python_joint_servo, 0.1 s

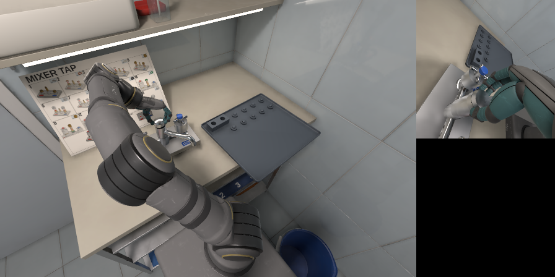R joints 127 -37 120 79 -5 90 104, 479 -5 139, 0 0 -100, -31 -95 0, 30, tips 12 17 105, 20 60 105, 5 59 105. Torso joints 463. Base. Head -34 50. Camera 4 116 591, 53 -36 -76, -56 -83 0
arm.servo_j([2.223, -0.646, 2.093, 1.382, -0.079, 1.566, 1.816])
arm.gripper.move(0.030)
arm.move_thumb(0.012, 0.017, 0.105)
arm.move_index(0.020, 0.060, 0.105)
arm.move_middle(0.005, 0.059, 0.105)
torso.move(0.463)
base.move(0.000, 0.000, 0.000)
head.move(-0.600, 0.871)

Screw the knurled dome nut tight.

arm.servo_j([2.313, -0.743, 2.086, 1.253, 0.029, 1.723, 1.929])
arm.gripper.move(0.015)
arm.move_thumb(0.014, 0.035, 0.101)
arm.move_index(0.019, 0.052, 0.103)
arm.move_middle(0.005, 0.052, 0.102)
head.move(-0.602, 0.872)
